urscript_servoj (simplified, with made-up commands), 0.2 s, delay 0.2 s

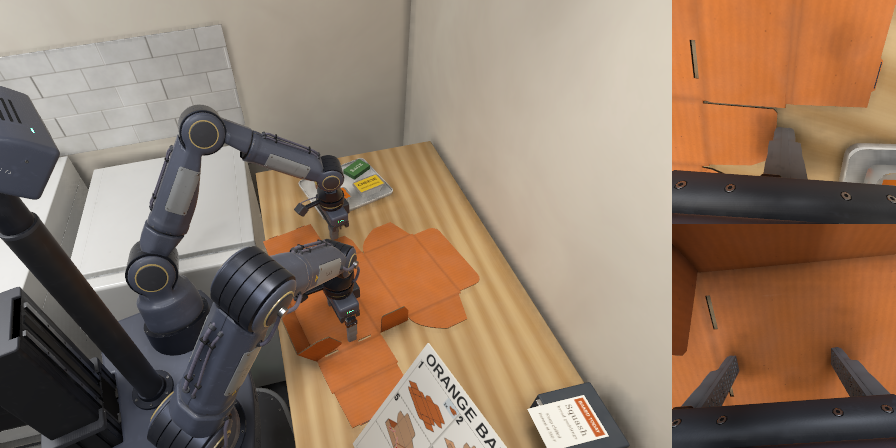R joints -30 37 -5 105 -20 49 40, 417 -45 15, 0 0 -100, 0 100 0, 99. L joints -5 38 -3 89 -23 57 15, 516 209 14, 0 1 -100, 1 100 1, 0. Torso joints 499. Base. Camera 208 -588 933, 26 65 -72, 90 -43 -6
right: servoj([-0.5253, 0.6379, -0.0871, 1.8264, -0.3502, 0.8625, 0.7056])
right: rq_move(26)
left: servoj([-0.0843, 0.6561, -0.0447, 1.5481, -0.3951, 0.9976, 0.2650])
left: rq_move(255)
set_torso([0.499])
set_base([0.000, 0.000, 0.0000])

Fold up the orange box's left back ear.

right: servoj([-0.5200, 0.6610, -0.0918, 1.8350, -0.3554, 0.8343, 0.7086])
right: rq_move(24)
left: servoj([-0.1189, 0.6224, -0.0312, 1.5191, -0.3779, 1.0697, 0.2746])
left: rq_move(254)
set_torso([0.498])
set_base([0.000, 0.000, -0.0004])
